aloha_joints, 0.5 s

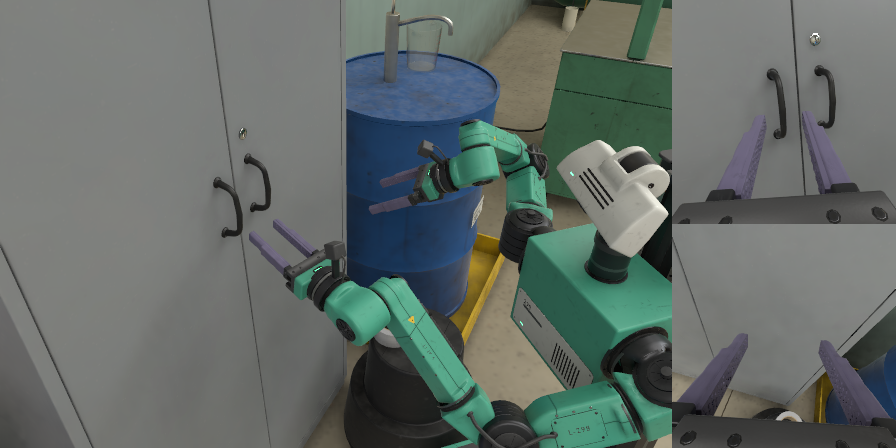R joints 92 125 -38 143 -98 90 46, 310 -394 951, 67 -55 -50, -57 -81 13, 80. L joints 64 -8 -38 82 55 -33 172, 589 -210 1049, 43 -88 17, -90 -44 0, 40. Torso joints 505. Camera 699 580 1648, -23 -77 -59, -96 29 -1
[1.122, -0.135, -0.660, 1.427, 0.956, -0.578, 2.996, 0.50, 1.611, 2.176, -0.657, 2.492, -1.702, 1.572, 0.798, 1.00, 0.505]

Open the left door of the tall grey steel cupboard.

[1.144, -0.213, -0.650, 1.332, 0.888, -0.551, 2.998, 0.50, 1.614, 2.180, -0.662, 2.496, -1.702, 1.568, 0.798, 1.00, 0.506]
